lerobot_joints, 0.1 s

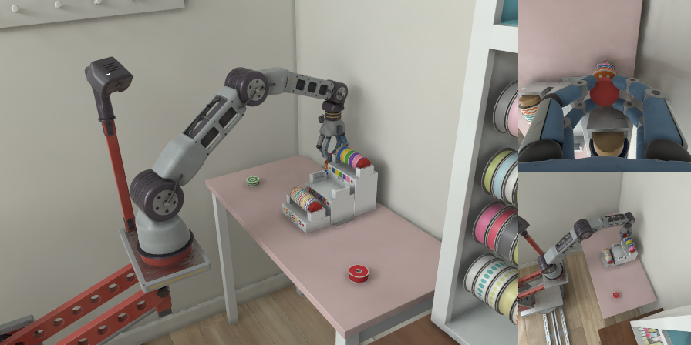R joints -9 48 62 1 70 9, 997 109 155, 0 1 -100, 100 -1 0, 21, tips 20 -18 145, 18 19 145, -18 18 145, -18 -19 145. Torso joints 366. Base. Camera 84 -1174 856, 38 81 -44, 89 -45 -6
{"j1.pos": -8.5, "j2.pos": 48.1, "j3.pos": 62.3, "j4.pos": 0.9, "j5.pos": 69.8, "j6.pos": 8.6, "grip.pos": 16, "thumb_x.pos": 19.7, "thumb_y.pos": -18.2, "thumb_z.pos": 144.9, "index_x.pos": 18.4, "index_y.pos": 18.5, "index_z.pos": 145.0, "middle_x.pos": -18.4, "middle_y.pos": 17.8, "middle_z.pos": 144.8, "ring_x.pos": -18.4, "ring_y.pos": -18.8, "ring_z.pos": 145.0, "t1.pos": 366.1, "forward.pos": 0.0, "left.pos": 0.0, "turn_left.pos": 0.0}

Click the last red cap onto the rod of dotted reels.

{"j1.pos": -8.5, "j2.pos": 48.3, "j3.pos": 62.7, "j4.pos": 0.9, "j5.pos": 69.1, "j6.pos": 8.7, "grip.pos": 5, "thumb_x.pos": 17.6, "thumb_y.pos": 6.0, "thumb_z.pos": 132.8, "index_x.pos": 21.4, "index_y.pos": -16.5, "index_z.pos": 126.0, "middle_x.pos": -15.4, "middle_y.pos": -15.3, "middle_z.pos": 126.7, "ring_x.pos": -15.4, "ring_y.pos": 16.1, "ring_z.pos": 125.9, "t1.pos": 366.1, "forward.pos": 0.0, "left.pos": 0.0, "turn_left.pos": 0.0}
